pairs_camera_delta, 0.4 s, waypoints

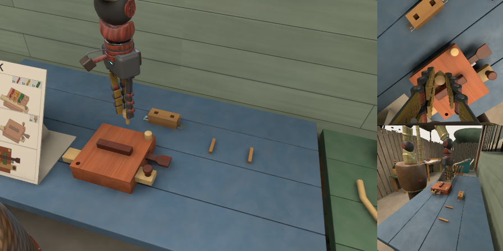R -168 -45 785, -6 74 67, 64 55 -55, 19. Camera 1450, 7 -75 -66

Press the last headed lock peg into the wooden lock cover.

position x=-115 y=+80 z=-75 rotation rx=-0.7 ry=+6.5 rz=+6.6 grip=-10
